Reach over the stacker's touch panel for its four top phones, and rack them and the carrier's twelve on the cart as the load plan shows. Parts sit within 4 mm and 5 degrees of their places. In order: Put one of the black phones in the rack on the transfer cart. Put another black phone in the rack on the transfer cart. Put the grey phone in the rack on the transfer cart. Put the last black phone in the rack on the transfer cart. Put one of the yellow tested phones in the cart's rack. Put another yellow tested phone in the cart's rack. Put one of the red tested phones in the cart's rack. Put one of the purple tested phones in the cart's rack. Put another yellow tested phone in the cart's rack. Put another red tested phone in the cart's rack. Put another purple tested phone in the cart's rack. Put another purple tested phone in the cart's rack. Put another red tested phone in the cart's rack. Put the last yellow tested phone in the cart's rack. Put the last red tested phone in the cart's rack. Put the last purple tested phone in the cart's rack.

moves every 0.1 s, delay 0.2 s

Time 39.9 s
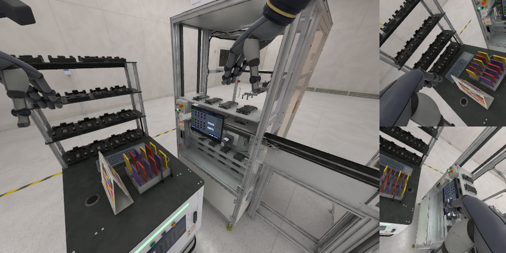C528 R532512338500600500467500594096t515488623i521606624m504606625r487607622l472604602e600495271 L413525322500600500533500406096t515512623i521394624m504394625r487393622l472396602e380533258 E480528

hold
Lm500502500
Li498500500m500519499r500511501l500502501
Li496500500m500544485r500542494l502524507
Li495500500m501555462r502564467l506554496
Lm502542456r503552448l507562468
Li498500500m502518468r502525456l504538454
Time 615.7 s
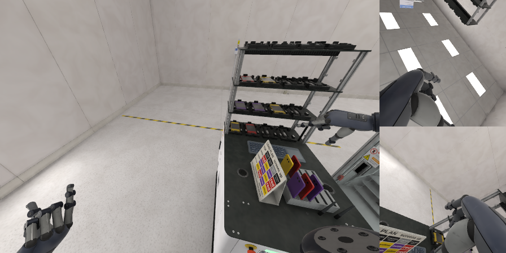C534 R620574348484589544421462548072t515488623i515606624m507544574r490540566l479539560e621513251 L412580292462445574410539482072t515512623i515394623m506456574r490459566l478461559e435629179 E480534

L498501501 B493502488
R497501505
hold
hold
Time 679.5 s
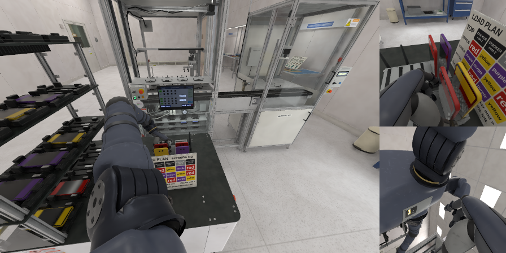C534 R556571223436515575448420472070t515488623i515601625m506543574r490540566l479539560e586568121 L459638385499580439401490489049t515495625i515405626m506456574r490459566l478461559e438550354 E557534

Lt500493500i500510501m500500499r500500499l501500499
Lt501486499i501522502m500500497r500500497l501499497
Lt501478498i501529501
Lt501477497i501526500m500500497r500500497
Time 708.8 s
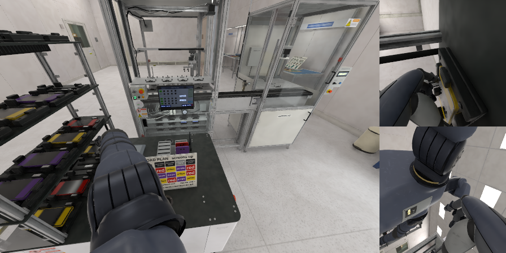C534 R556571223436515575448420472070t515488623i515601625m506543574r490540566l479539560e586568121 L342653409421559484520500402072t515513623i515395624m507457574r490459566l479461559e428578344 E557534

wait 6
L500499500
hold
L500498500
L505493501
L512484501
L523480502
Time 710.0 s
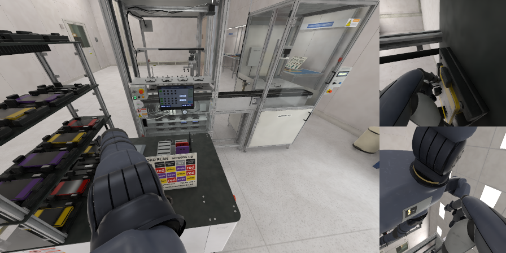C534 R556571223436515575448420472070t515488623i515601625m506543574r490540566l479539560e586568121 L342653409421559484520500402072t515513623i515395624m507457574r490459566l479461559e428578344 E557534

L539486503
L551492504
L555495506
L554493508498501498500
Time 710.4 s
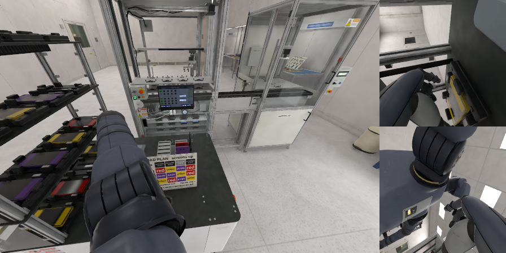C534 R556571223436515575448420472070t515488623i515601625m506543574r490540566l479539560e586568121 L354646411421559484520500402072t515513623i515395624m507457574r490459566l479461559e429561348 E557534

L552491509495503495500e494479495
L547487510492505492500e491481493
L541486510490507490500e493481493
L537484510489508488500
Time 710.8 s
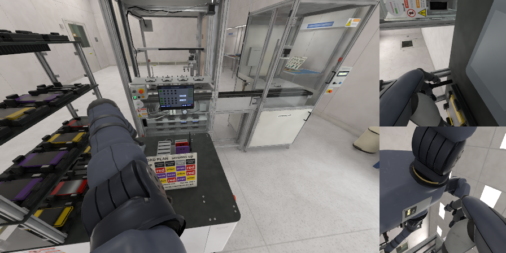C534 R556570223436515575448420472070t515488623i515601625m506543574r490540566l479539560e586568121 L377642414423562484516495401072t515513623i515395624m507457574r490459566l479461559e427549347 E557534

L536485509488509488500
L536485508488510488500
L535485506488510487500
L535485504489510487500
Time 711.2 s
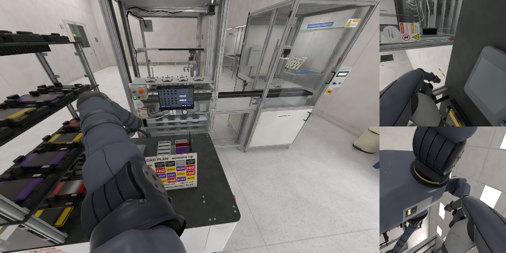C534 R556571223436515575448420472070t515488623i515601625m506543574r490540566l479539560e586568121 L394637418432571482502477403072t515513623i515395624m507457574r490459566l479461559e425542344 E557534

L534485502489510488500
L535487500489510488500
L534487500490510488500
L534487499490511488500
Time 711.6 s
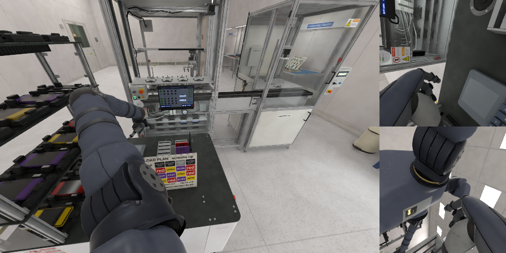C534 R556571223436515575448420472070t515488623i515601625m506543574r490540566l479539560e586568121 L409631419442579479482463409072t515513623i515395624m507457574r490459566l479461559e423539342 E557534

L534486497490511488500
L534487496490511488500
L534487495490510488500
L534488494490510487500
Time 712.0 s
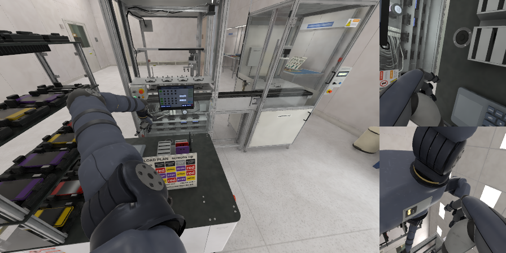C534 R556571223436515575448420472070t515488623i515601625m506543574r490540566l479539560e586568121 L425625418453585476461456419072t515513623i515395624m507457574r490459566l479461559e421539341 E557534

L534488494490511487500
L533488494490511487500
L534488492490510487500
L534488491490510487500
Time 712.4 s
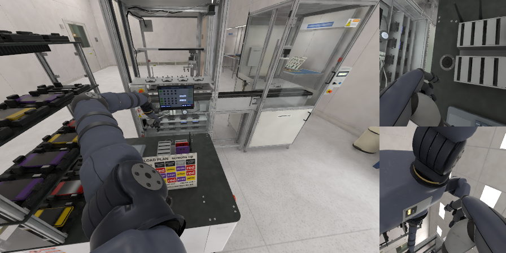C534 R556571223436515575448420472070t515488623i515601625m506543574r490540566l479539560e586568121 L440620416465589470441454434072t515513623i515395624m507457574r490459566l479461559e422543342 E557534

L534489491491510487500
L533489490491510487500
L533489489491510487500
L533489489491510487500
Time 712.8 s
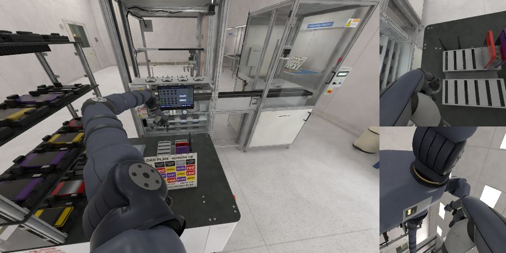C534 R556571223436515575448420472070t515488623i515601625m506543574r490540566l479539560e586568121 L455615412477590462423459451072t515513623i515395624m507457574r490459566l479461559e425548345 E557534

L533489489490510487500
L533489488490510487500
L534490488491510487500
L533493487491509487500
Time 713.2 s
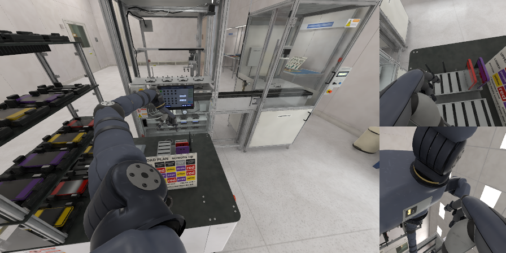C534 R556571223436515575448420472070t515488623i515601625m506543574r490540566l479539560e586568121 L469610406488587452410470468072t515513623i515395624m507457574r490459566l479461559e430553349 E557534

L532499486491509487500
L527510488492508489500
L519527491495505492500
L510537495497503496500
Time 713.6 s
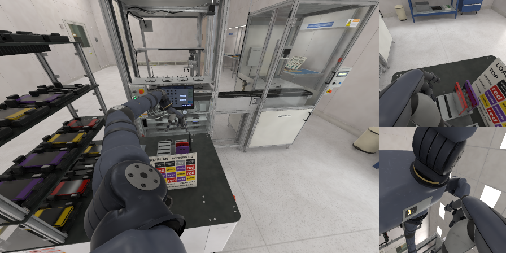C534 R556571223436515575448420472070t515488623i515601625m506543574r490540566l479539560e586568121 L484608400496582443402485485072t515513623i515395624m507457574r490459566l479461559e436558353 E557534

L504538497
L501528498
L499514499
hold
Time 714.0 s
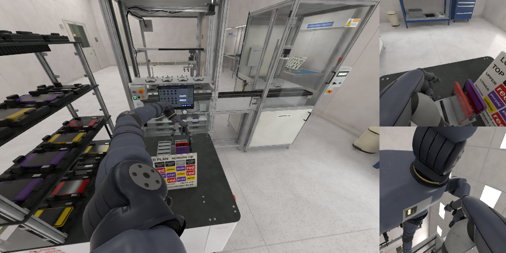C534 R556571223436515575448420472070t515488623i515601625m506543574r490540566l479539560e586568121 L488623398498579439401489489072t515513623i515395624m507457574r490459566l479461559e441565355 E557534

hold
hold
hold
hold
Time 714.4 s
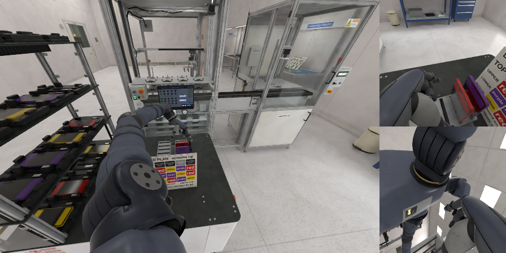C534 R556571223436515575448420472070t515488623i515601625m506543574r490540566l479539560e586568121 L488624398498580440401489489072t515513623i515395624m507457574r490459566l479461559e442566355 E557534

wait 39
L501509493500499499500
L502519486
L501523483
L500522483
L500520485
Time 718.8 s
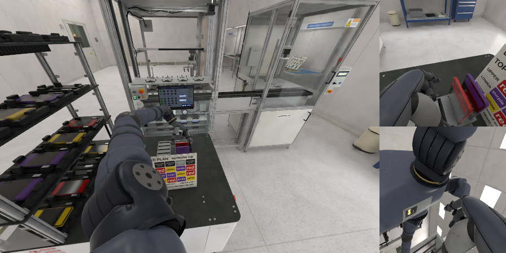C534 R556571223436515575448420472070t515488623i515601625m506543574r490540566l479539560e586568121 L488628395499580440401490488072t515513623i515395624m507457574r490459566l479461559e440566354 E557534

L498516488
L498509493
hold
hold
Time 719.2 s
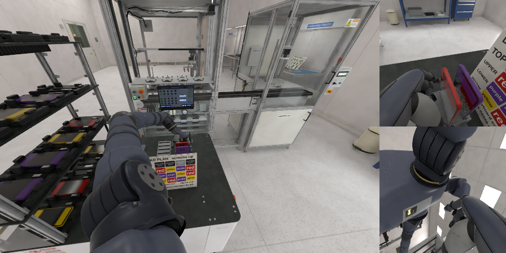C534 R556571223436515575448420472070t515488623i515601625m506543574r490540566l479539560e586568121 L488637389499580440401490488072t515513623i515395624m507457574r490459566l479461559e437564353 E557534

hold
Lt500490502i500510502
Lt500482502i500518502
hold
Lt500488500i500508500
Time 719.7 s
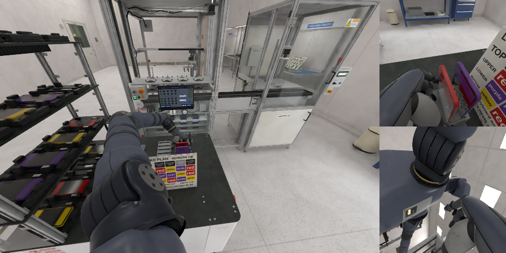C534 R556571223436515575448420472070t515488623i515601625m506543574r490540566l479539560e586568121 L488638388499580440401490488064t515508624i515400625m507457574r490459566l479461559e436564353 E557534

Lt500490500i500496500
Lt500496500i501506501
Lt500489500i501518501m500500498r500500498l500499498
Lt501482499i502530499m500500497r500500497l501500497
